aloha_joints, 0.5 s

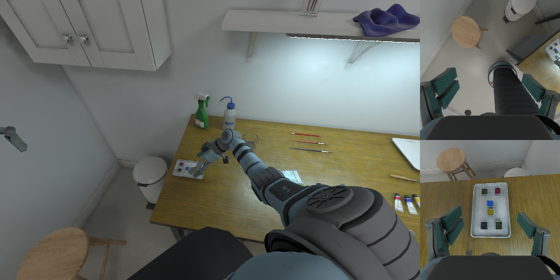R joints 29 24 58 57 -73 -61, 516 -276 49, 40 50 -77, 70 -71 -9, 106. L joints 105 0 2 0 -107 0, 552 212 395, 0 0 -100, 0 -100 0, 120. Torso joints 362. Camera 86 -48 695, 57 -41 -71, -58 -81 0
[1.828, 0.000, 0.043, 0.001, -1.873, 0.000, 1.00, 0.503, 0.412, 1.008, 0.996, -1.268, -1.069, 0.88, 0.362]

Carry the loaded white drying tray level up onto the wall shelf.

[1.830, 0.000, 0.038, 0.000, -1.870, 0.000, 1.00, 0.490, 0.417, 1.014, 1.014, -1.254, -1.084, 0.88, 0.362]
